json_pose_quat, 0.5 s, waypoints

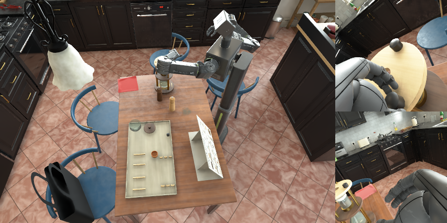R 301 -342 448, 8 86 -50, 100 -9 0, 27, tips 13 20 105, 18 59 106, 3 59 106, -11 60 102, -23 61 92. L 459 101 347, 0 0 -100, -91 40 0, 30, tips 13 -18 105, 20 -61 106, 6 -61 105, -9 -33 56, -18 -32 50. Base. Camera -268 1220 1516, 32 -49 -81, -84 -55 0
{"right": {"position": [0.301, -0.342, 0.448], "rotation": [0.337, -0.639, -0.586, -0.368], "gripper": 0.027, "thumb": [0.013, 0.020, 0.105], "index": [0.018, 0.059, 0.106], "middle": [0.003, 0.059, 0.106], "ring": [-0.011, 0.060, 0.102], "little": [-0.023, 0.061, 0.092]}, "left": {"position": [0.459, 0.101, 0.347], "rotation": [0.000, -0.546, 0.838, -0.001], "gripper": 0.030, "thumb": [0.013, -0.018, 0.105], "index": [0.020, -0.061, 0.106], "middle": [0.006, -0.061, 0.105], "ring": [-0.009, -0.033, 0.056], "little": [-0.018, -0.032, 0.050]}, "base": [0.000, 0.000, 0.000]}

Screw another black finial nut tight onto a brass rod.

{"right": {"position": [0.301, -0.343, 0.448], "ring": [-0.011, 0.059, 0.102]}, "left": {"position": [0.460, 0.100, 0.347], "rotation": [0.002, -0.832, 0.555, 0.001], "thumb": [0.013, -0.017, 0.104], "index": [0.020, -0.060, 0.106], "little": [-0.018, -0.033, 0.049]}}
